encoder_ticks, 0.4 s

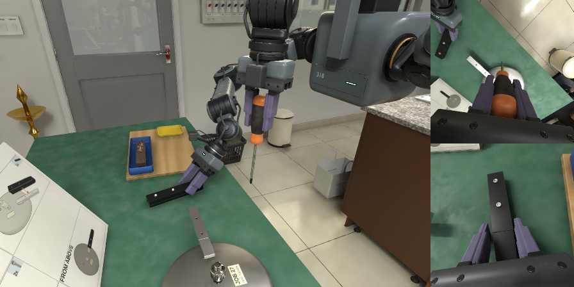R joints 66 14 -82 81 -48 -57 -59, 639 17 22, 70 7 -71, 10 -100 0, 41. L joints 135 28 -127 87 -78 37 171, 546 233 297, 5 0 -100, -50 87 -3, 30. Torso joints 393. Base. Camera 827 649 499, -36 -81 -45, -91 41 0
2801,2208,1119,2970,1507,1401,1380,41,3586,2363,602,3041,1164,2470,3995,30,393,0,0,2048

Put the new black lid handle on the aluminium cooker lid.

2802,2208,1123,2972,1502,1400,1382,1,3586,2363,602,3041,1164,2470,3995,0,393,0,0,2048
